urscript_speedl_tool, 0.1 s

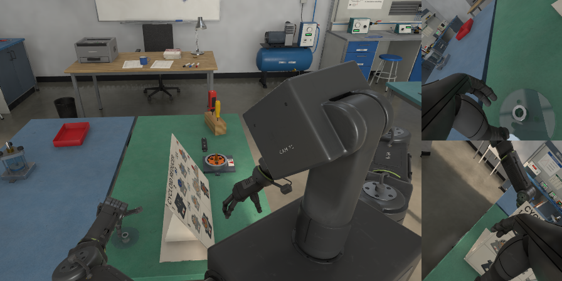R 96 613 616, 0 100 0, -99 0 -15, 81, tips 12 -10 103, 20 89 104, 5 89 105, -8 34 55, -19 34 49. L -333 793 713, 0 100 -1, 56 0 -83, 42, tips 12 -12 105, 20 -67 105, 5 -67 106, -9 -34 56, -18 -33 50. Base. Camera 854, 0 51 86, 100 0 0

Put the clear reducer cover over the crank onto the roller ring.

speedl(in_tool([0.000, 0.000, 0.000, 0.00, 0.00, 0.00]), a=5) # right
rq_move(0) # right
set_thumb([0.000, 0.000, 0.000]) # right
set_index([0.000, 0.000, 0.000]) # right
set_middle([0.000, 0.000, 0.000]) # right
set_ring([0.000, 0.000, 0.000]) # right
set_little([0.000, 0.000, 0.000]) # right
speedl(in_tool([0.058, 0.002, 0.076, 0.00, 0.00, 0.00]), a=5) # left
rq_move(122) # left
set_thumb([0.000, 0.000, 0.000]) # left
set_index([0.000, 0.000, 0.000]) # left
set_middle([0.000, 0.000, 0.000]) # left
set_ring([0.000, 0.000, 0.000]) # left
set_little([0.000, 0.000, 0.000]) # left
set_base([0.000, 0.000, 0.00])
